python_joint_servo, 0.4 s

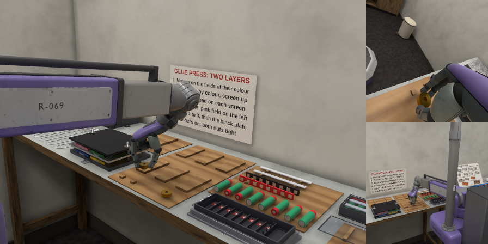R joints -4 84 141 33 -101 -116, 595 128 862, 0 0 -100, -52 85 0, 21, tips 15 29 122, 24 65 122, 6 65 123, -8 29 64, -17 31 56. Torso joints 633. Base. Camera 0 -559 1237, 71 65 -27, 68 -74 2
arm.servo_j([-0.067, 1.459, 0.141, 0.570, -1.762, -2.031])
arm.gripper.move(0.021)
arm.move_thumb(0.015, 0.029, 0.122)
arm.move_index(0.024, 0.065, 0.122)
arm.move_middle(0.006, 0.065, 0.123)
arm.move_ring(-0.008, 0.029, 0.064)
arm.move_little(-0.017, 0.031, 0.056)
torso.move(0.633)
base.move(0.000, 0.000, 0.000)

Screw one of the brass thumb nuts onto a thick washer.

arm.servo_j([-0.179, 1.507, 0.160, 0.642, -1.608, -1.736])
arm.gripper.move(0.007)
arm.move_thumb(0.016, 0.046, 0.116)
arm.move_index(0.023, 0.057, 0.121)
arm.move_middle(0.005, 0.055, 0.119)
arm.move_ring(-0.009, 0.029, 0.063)
arm.move_little(-0.017, 0.031, 0.057)
